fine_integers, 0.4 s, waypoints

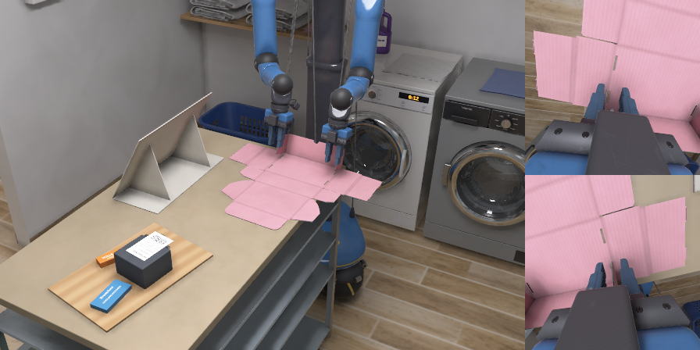R 452 -4 76, 19 -4 -98, -19 -98 0, 28. L 490 231 75, 19 -2 -98, -12 -99 0, 28. Base. Camera 2319 762 1169, -78 -34 -52, -40 92 -1
45152,-396,7574,30953,-3046,2948,2774,49013,23110,7501,31098,-1946,3005,2804,0,0,0

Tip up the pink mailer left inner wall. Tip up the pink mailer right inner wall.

45275,-938,8698,30950,-2981,2945,2774,49134,23401,8783,31097,-2010,3004,2804,3,2,0
